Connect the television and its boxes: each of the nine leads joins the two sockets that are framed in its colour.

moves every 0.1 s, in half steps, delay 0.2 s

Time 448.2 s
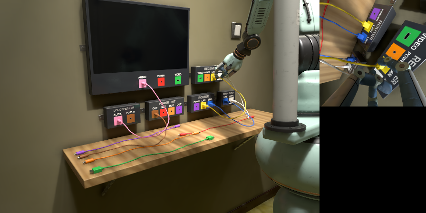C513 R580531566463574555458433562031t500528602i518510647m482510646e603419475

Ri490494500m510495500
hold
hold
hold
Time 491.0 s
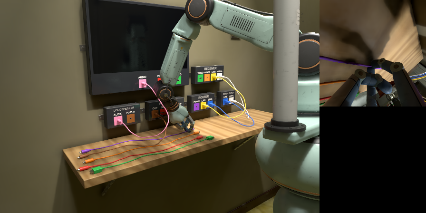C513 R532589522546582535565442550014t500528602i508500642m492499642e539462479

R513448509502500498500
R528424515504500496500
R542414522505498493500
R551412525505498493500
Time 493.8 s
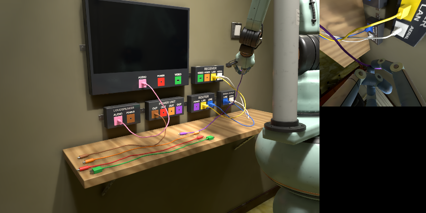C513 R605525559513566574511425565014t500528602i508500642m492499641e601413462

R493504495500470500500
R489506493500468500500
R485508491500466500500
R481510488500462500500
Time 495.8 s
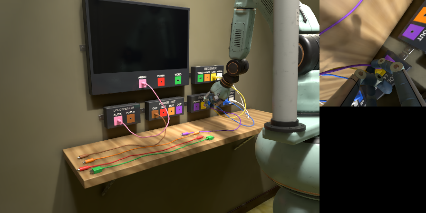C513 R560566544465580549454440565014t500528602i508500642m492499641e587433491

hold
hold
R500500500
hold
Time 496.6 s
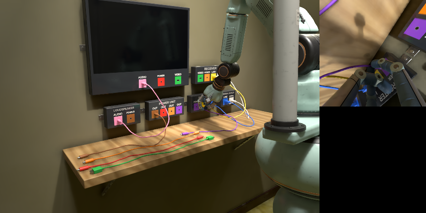C513 R556569549467581549455441567013t500528602i508500642m492499641e584436493

R495504507
R497502506
R497500506
R495500507
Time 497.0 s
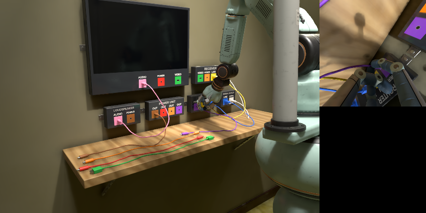C513 R555570551467581549455441567014t500528602i508500642m492499641e583437494

R495500507
R497500506
R502500498
R502500498
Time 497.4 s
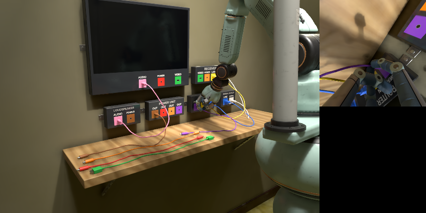C513 R554570552467581549455441567014t500528602i508499642m492498641e583438495

hold
hold
hold
hold
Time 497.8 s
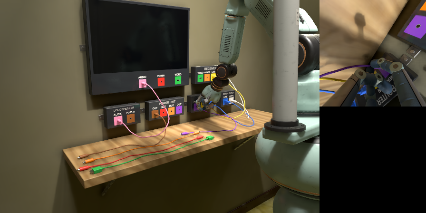C513 R554570552467581549455441567014t500528602i508498641m492498641e583438495

R498496502
R496494504
R498494502
R498492502
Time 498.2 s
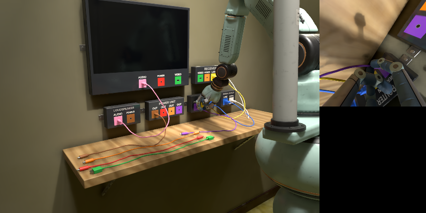C513 R554570552467581549455441567014t500528602i508498641m492498641e583437494

R498492502
R498496502
R496498500
R496500500
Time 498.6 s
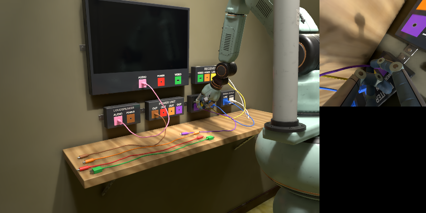C513 R554568552467581549455441567014t500528602i508498641m492498641e583436493

R500502504
R505502508
hold
R496502504
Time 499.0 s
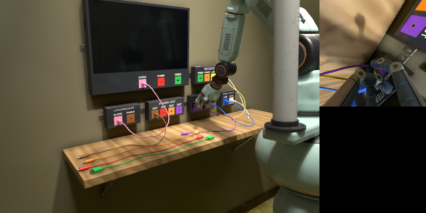C513 R553568552467581549455441567014t500528602i508498641m492497641e583436493

R492502505
hold
hold
hold
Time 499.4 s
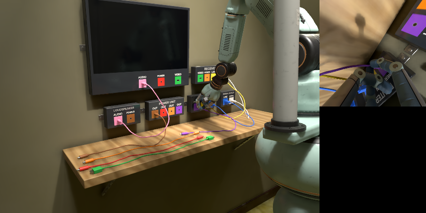C513 R553569552467581549455441567014t500528602i508497641m492497641e583437494

hold
R493500513504500502500
R488500519509500505500
R484498524509500507500
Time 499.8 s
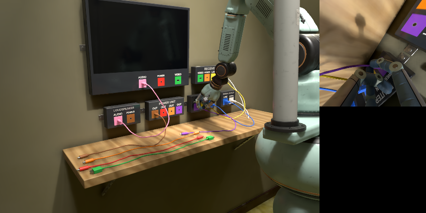C513 R553568552467581549455441567014t500528602i508497641m492497641e583437494

R484498526509500507500
R483498530511500507500i484507495m516506494
R479500534513500507500i483507495m517507494
R476498537513500507500
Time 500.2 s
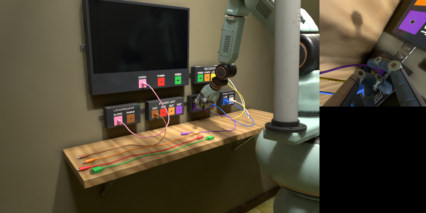C513 R552568555465577552457437565020t500528602i508490638m492490638e583438495

R476498539511500507500
R478498536509500505500i485514498
R481500530
R489502515
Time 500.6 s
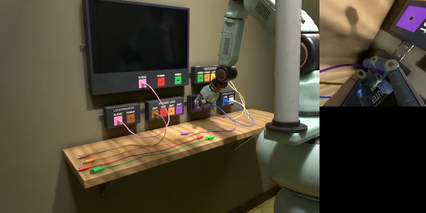C513 R551568557462573557459432561029t500528602i506481633m491483634e582440497

R500506500
R509506487
R512506481
R509504487i484506494m517506493
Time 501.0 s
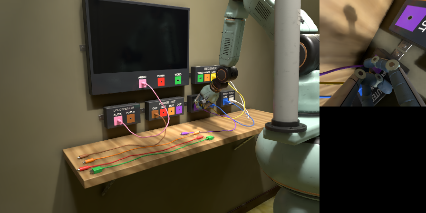C513 R551568556462572558460431560024t500528602i506486635m492487636e582440497

Ri483501491m518500490
Ri483498489m519497488
hold
Ri507504503m496504501
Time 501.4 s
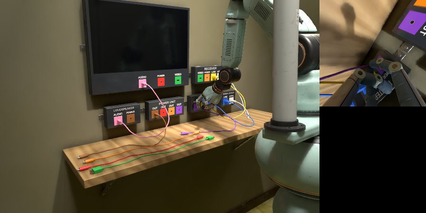C513 R553568554461571559460430559014t500528602i507496641m492497641e583440497

Ri512507501m490506499
Ri511506500m490506499
Ri512507500m489506499
Ri509509504m490508505
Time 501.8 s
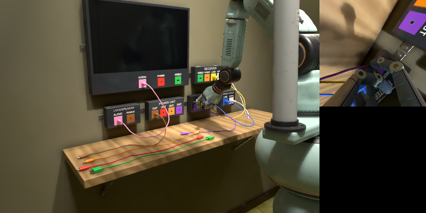C513 R553568553461571559460430559017t500528602i511499642m489499641e583440497

Ri504508505m496507506
Ri500506504m500506505
Ri498503502
Ri498501501m502501501
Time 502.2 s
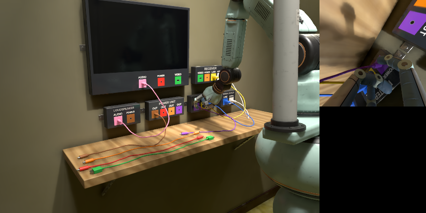C513 R553568553461571559460429559035t500528602i523508645m477508644e583440497

Rm501501501
Ri499500500
hold
hold
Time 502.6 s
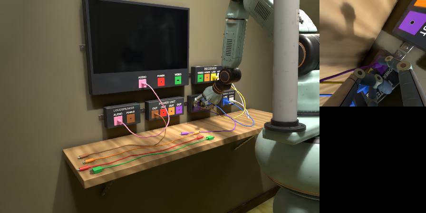C513 R553568553461571559460429559034t500528602i521511647m479511646e583440497

R512486481500496502500
R524472463500490500500
R521466466500478500500
R508468477498468500500
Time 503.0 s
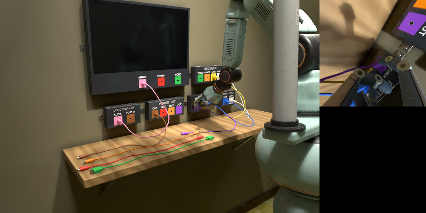C513 R554567552460571558460429558034t500528602i520511647m480512647e584439496

R495476490498462498500
R486486497498462498500
R483496496498464498500
R481506490498464498500
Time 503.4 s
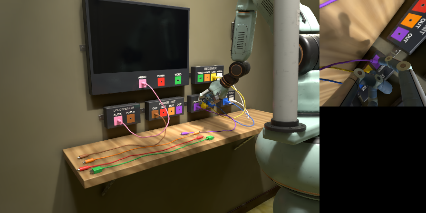C513 R556561546449571548448430549034t500528602i520511647m480512647e591433492

R478518476498462496500
R474530460497462494500
R472538444497464494500
R472540437497464494500
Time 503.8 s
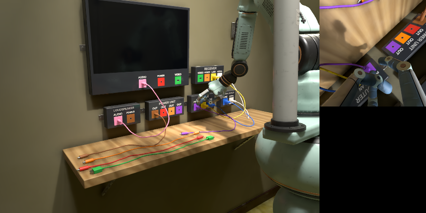C513 R551562543440573531435432533034t500528602i520511647m480512647e593435495

R472534438497464492500
R472526444497464492500
R471518453497464494500
R472510463499464494500
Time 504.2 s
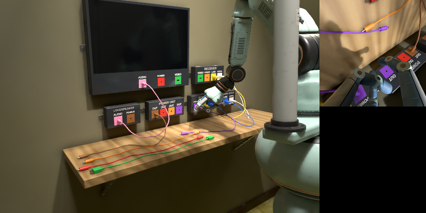C513 R545570529438577513424436515034t500528602i520511647m480512647e588439498

R471506471500462496500
R471508475500464496500
R472514477500464496500
R472520481502464496500
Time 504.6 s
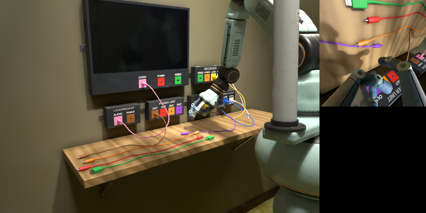C513 R539573520440580495421440493034t500528602i520511647m480512647e583441498

R481532486502474496500
R487538491500484498500
R496526496
hold
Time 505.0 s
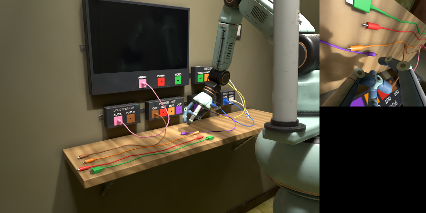C513 R533578515446582482423443473034t500528602i520511647m480512647e578445500

R500500500
hold
hold
R500504500
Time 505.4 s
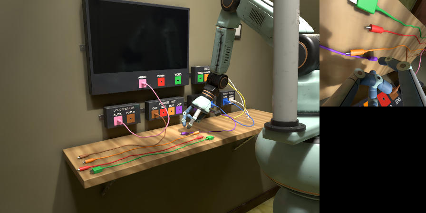C513 R533581515446582480423443471034t500528602i520511647m480512647e577448501

R502510500
R502512500
R502510500
R502512500
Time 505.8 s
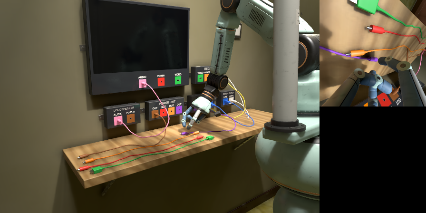C513 R533582515446582480423443471034t500528602i520511647m480512647e576449502

R502512500
R500512500
R500510500
R500510498
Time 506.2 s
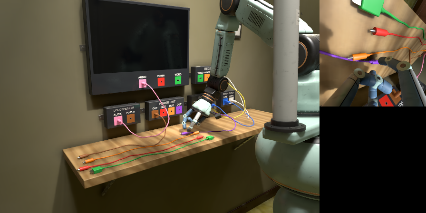C513 R533585515446582480423442471034t500528602i520511647m480512647e576451503

R500510500
R500512500
R500510500
R500510500
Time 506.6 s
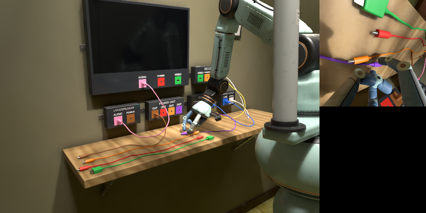C513 R533587515446582480423442471034t500528602i520511647m480512647e576453504

R500510500
R500510500
R500500500i499500500
Rm501498500
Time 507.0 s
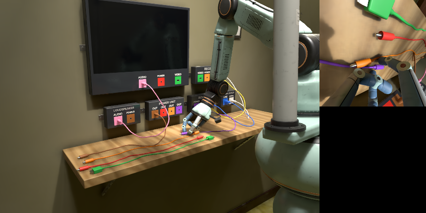C513 R533589515446582480423442471034t500528602i520512646m480512647e575455505

Ri499499500
hold
hold
hold
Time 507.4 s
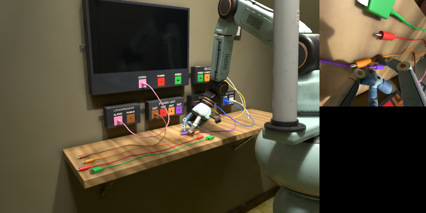C513 R533589515446582480423442471033t500528602i520512646m480512647e575455505

R500498500m501498500
hold
R500498500m500499500
Rm500501500
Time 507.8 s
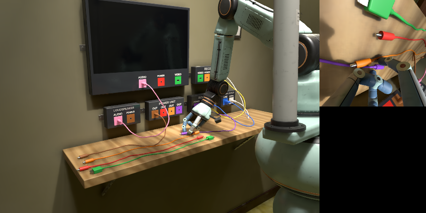C513 R533589515446582480423442471033t500528602i519512647m481511647e575455505

hold
hold
hold
Ri485491497m515491496
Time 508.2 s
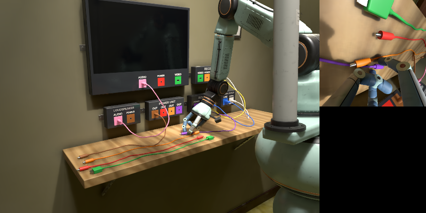C513 R533589515446582480423443471032t500528602i519511646m481511647e575455505

Ri482489492m519489491
Ri481489491m519489491
Ri480489486m520489486
Ri479491485m521491485
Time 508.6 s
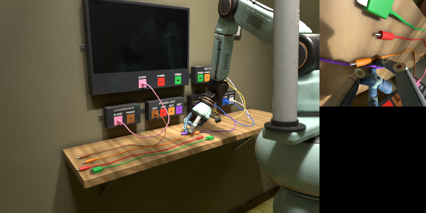C513 R533589515446582480423442471018t500528602i510506645m490505644e575455505

hold
Ri479494486m520494486
hold
Rm520495487
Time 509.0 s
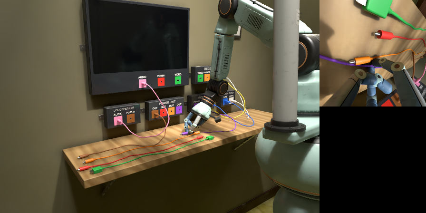C513 R533588515446582480424442471016t500528602i510501643m490501643e575454505

hold
hold
Ri510506499m490506499
hold
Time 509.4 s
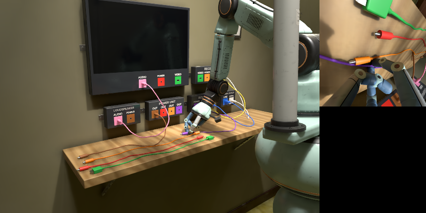C513 R533588515446582480424442471017t500528602i510501643m490501643e575454505

Ri510506498m490506498
Ri512508501m488508501
Ri505505503m495505503
Ri501504505m499504505
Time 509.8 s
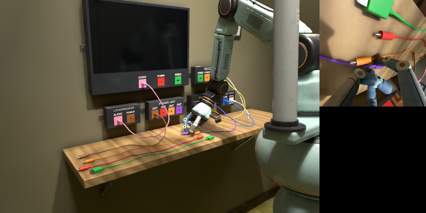C513 R533589515446582480423442471028t500528602i518506642m483506641e575455505

Ri497501504
Rm503500502
Rm502500501
hold
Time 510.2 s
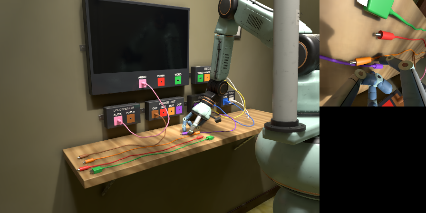C513 R533589515446582480423443471036t500528602i522512646m478511646e575455505

Ri499500500
hold
hold
R502500500
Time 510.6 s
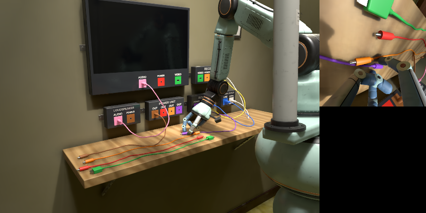C513 R533589515446582480423443471034t500528602i520511647m480511646e575455505

R504502500
hold
hold
hold
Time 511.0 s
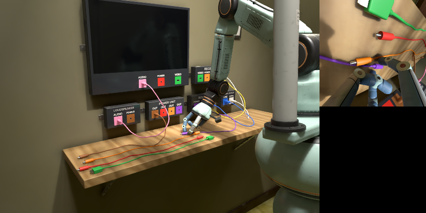C513 R533589515446582480423443471034t500528602i520511647m480511646e575455505

hold
Ri486492498m514492498
Ri481489492m519490492
Ri481489490m519489490
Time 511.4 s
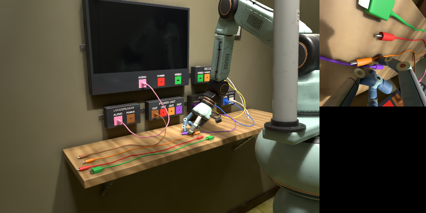C513 R534589515446582480423442471034t500528602i520511647m480511646e575455505

Ri480488486m520488486
Ri479490485m521490485
Ri478492485
Ri478494485
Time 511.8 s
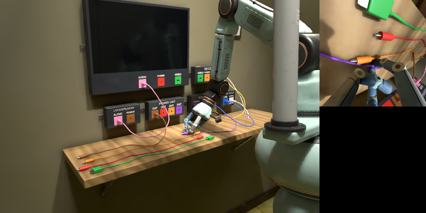C513 R533589515446582480424442471018t500528602i510503643m489504644e575455505

Ri478495486m521494486
hold
hold
Ri510506498m490506498
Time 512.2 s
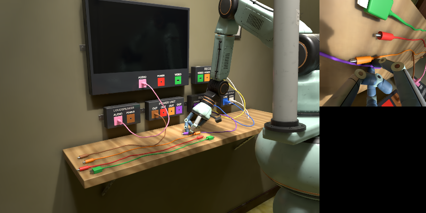C513 R533589515446582480424442471017t500528602i510501643m488502643e576454505

hold
R500502500i510506498m490506498
Ri513508502m488508501
Ri505505505m496505504
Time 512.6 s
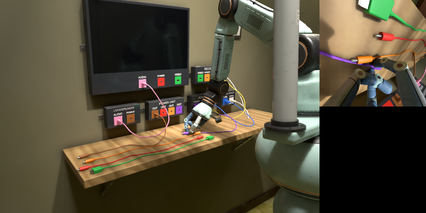C513 R534589515446582480423442471024t500528602i514504640m484505641e576455505

Ri501503505m501503505
Ri497501504m504500504
Rm504499502
Ri497500501
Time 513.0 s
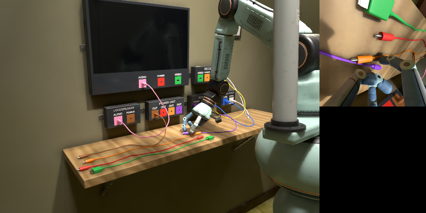C513 R533589515446582480423442471038t500528602i524511644m476512644e575455505

hold
hold
R508500499500516500500
R514500499500528500500
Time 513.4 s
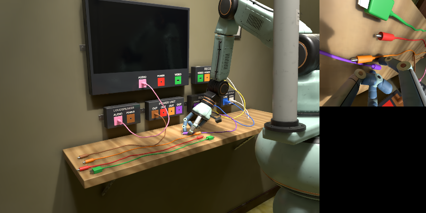C513 R533589515446582480423443471034t500528602i520511646m479511646e575455505

R512500499500520500500
R504500500500508500500
hold
hold
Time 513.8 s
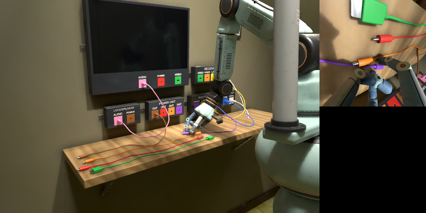C513 R535589515444582487420442482033t500528602i520511646m480511646e577454505

Ri491495500m509496500
Ri482490492m518490492
Ri481489491m519490492
Ri480488486m520488487
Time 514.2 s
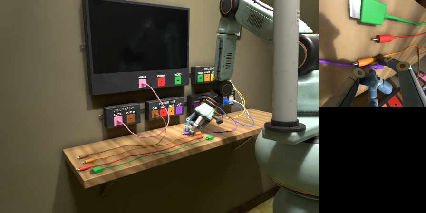C513 R535589515444582488420442483031t500528602i518510647m481510646e576453505

Ri480490485m520490486
Rm521492485
Ri482495488m518495488
Ri483498490m517497489
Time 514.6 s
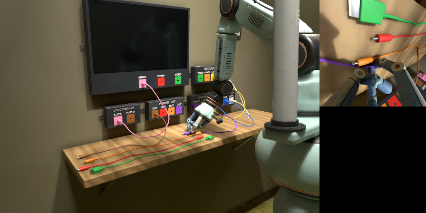C513 R535589515444582488420442482015t500528602i508501642m491501642e577453505

hold
Rm517497490
hold
hold
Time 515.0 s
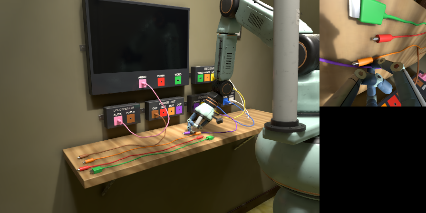C513 R535589515444582488420442482014t500528602i508500641m492500641e577453505

R500476500500504500500
R502450502500510500500
R502446504500522500500
R502458504500532500500
